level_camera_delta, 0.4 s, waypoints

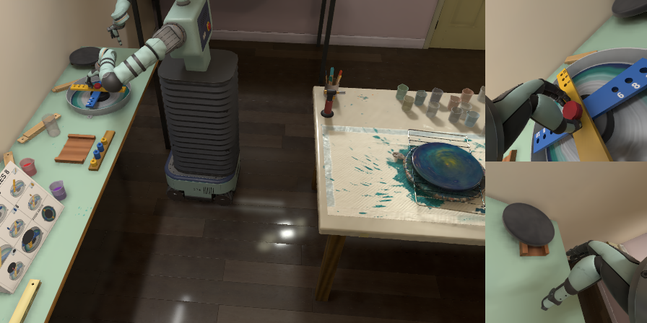R -706 1212 2178, 0 100 -1, -60 0 80, 81, tips 13 -10 103, 18 89 104, 3 90 105. L -764 1300 1868, 0 100 1, 100 0 7, 38, tips 13 -14 104, 18 -64 105, 4 -65 105. Base. Camera 1376, 0 71 71, 100 0 0

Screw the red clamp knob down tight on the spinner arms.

R500500500 L500500500499498501495t499501500i500505500m500506500 B500500500
